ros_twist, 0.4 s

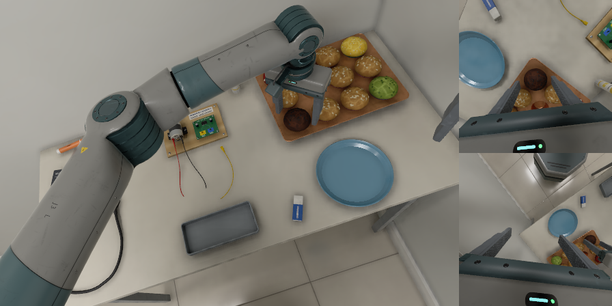R 703 -168 272, 0 0 -100, 0 100 0, 128. L 773 167 71, 0 0 -100, -2 100 0, 84. Camera 380 -2 733, 30 37 -88, 47 -86 -20

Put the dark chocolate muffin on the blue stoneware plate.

right_twist: {linear: {x: 0.000, y: 0.000, z: 0.000}, angular: {x: 0.00, y: 0.00, z: 0.00}}
right_gripper: {position: 0.128}
left_twist: {linear: {x: 0.002, y: 0.001, z: -0.047}, angular: {x: 0.00, y: 0.01, z: 0.00}}
left_gripper: {position: 0.078}
